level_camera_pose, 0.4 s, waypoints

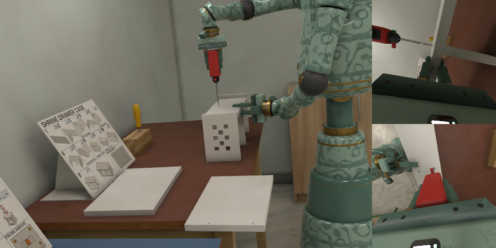R 100 157 1826, 1 100 1, -98 0 22, 42. L 168 335 1777, -89 0 46, 0 100 -1, 17. Base. Camera 1297, -2 21 98, 99 11 0
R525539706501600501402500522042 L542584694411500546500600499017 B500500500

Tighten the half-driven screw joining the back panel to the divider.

R525541706500600501402500522032 L542586694411504545502600496000
